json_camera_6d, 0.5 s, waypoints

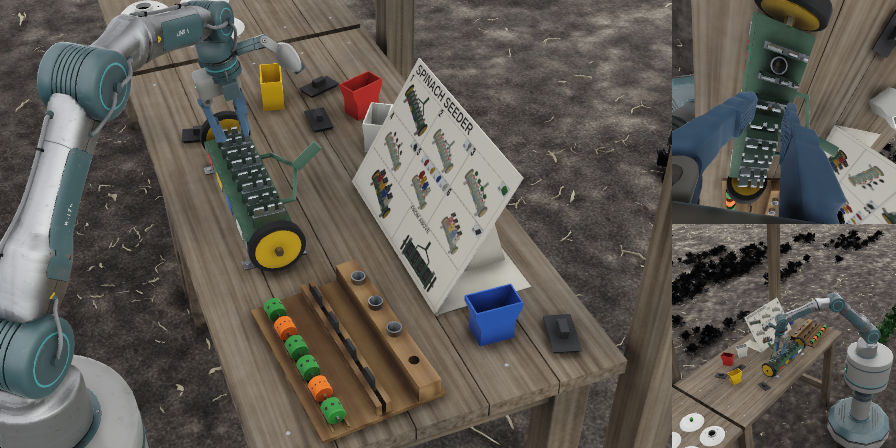R -190 -192 1859, 18 72 67, 93 -35 14, 34. Base. Camera 1196, -5 -76 -64
{"arm": {"position": [-0.190, -0.192, 1.859], "rotation": [-0.334, -0.598, 0.728, 0.926, -0.352, 0.135], "gripper": 0.034}, "base": [0.000, 0.000, 0.000]}

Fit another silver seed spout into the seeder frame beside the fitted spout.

{"arm": {"position": [-0.083, -0.087, 1.731], "rotation": [-0.361, -0.588, 0.724, 0.917, -0.367, 0.160], "gripper": 0.034}, "base": [0.000, 0.000, 0.000]}
